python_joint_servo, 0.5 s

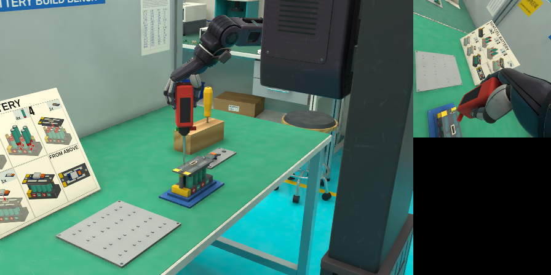R joints 52 58 -69 133 48 -63 35, 403 -104 265, -1 -1 -100, 77 64 -1, 35, tips 10 15 104, 20 63 105, 4 64 105, -10 64 103, -23 59 92. Torso joints 833. Base. Camera -261 820 605, 51 -79 -35, -83 -55 3
arm.servo_j([0.910, 1.009, -1.207, 2.314, 0.833, -1.103, 0.605])
arm.gripper.move(0.035)
arm.move_thumb(0.010, 0.015, 0.104)
arm.move_index(0.020, 0.063, 0.105)
arm.move_middle(0.004, 0.064, 0.105)
arm.move_ring(-0.010, 0.064, 0.103)
arm.move_little(-0.023, 0.059, 0.092)
torso.move(0.833)
base.move(0.000, 0.000, 0.000)

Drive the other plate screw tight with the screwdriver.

arm.servo_j([0.921, 1.000, -1.217, 2.318, 0.823, -1.114, 0.626])
arm.gripper.move(0.020)
arm.move_thumb(0.016, 0.061, 0.081)
arm.move_index(0.017, 0.036, 0.096)
arm.move_middle(0.003, 0.048, 0.100)
arm.move_ring(-0.009, 0.056, 0.101)
